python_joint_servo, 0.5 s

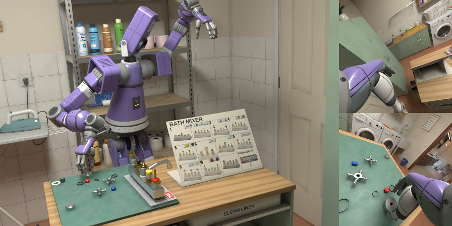R joints -20 50 16 126 14 -91 84, 275 -463 67, 0 0 -100, 36 -93 0, 50, tips 15 14 125, 24 79 125, 6 79 125, -10 40 66. L joints 16 133 35 96 125 -82 28, 348 279 616, 0 0 -100, -100 0 0, 96, tips 15 12 123, 21 -106 124, 4 -106 125, -13 -107 122. Torso joints 527. Base. Camera 1785 -1172 704, -75 61 -24, 64 76 -7
right.servo_j([-0.350, 0.871, 0.283, 2.192, 0.249, -1.590, 1.471])
right.gripper.move(0.050)
right.move_thumb(0.015, 0.014, 0.125)
right.move_index(0.024, 0.079, 0.125)
right.move_middle(0.006, 0.079, 0.125)
right.move_ring(-0.010, 0.040, 0.066)
left.servo_j([0.275, 2.329, 0.612, 1.667, 2.190, -1.438, 0.486])
left.gripper.move(0.096)
left.move_thumb(0.015, 0.012, 0.123)
left.move_index(0.021, -0.106, 0.124)
left.move_middle(0.004, -0.106, 0.125)
left.move_ring(-0.013, -0.107, 0.122)
torso.move(0.527)
base.move(0.000, 0.000, 0.000)

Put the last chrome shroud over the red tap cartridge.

right.servo_j([-0.359, 0.859, 0.286, 2.179, 0.235, -1.581, 1.480])
right.move_thumb(0.015, 0.015, 0.125)
right.move_index(0.024, 0.080, 0.125)
